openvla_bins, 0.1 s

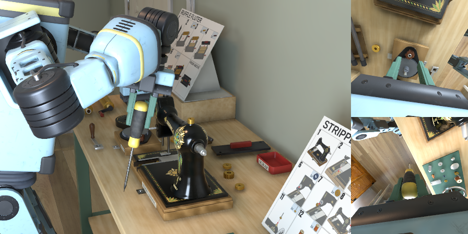R -81 8 1138, -21 94 27, 98 18 13, 29. L -113 9 1658, 1 93 36, -94 13 -32, 42. Base. Camera 696, 0 -94 -35

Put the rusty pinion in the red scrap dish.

128 128 128 128 128 128 0 127 137 131 128 128 128 97 128 128 128
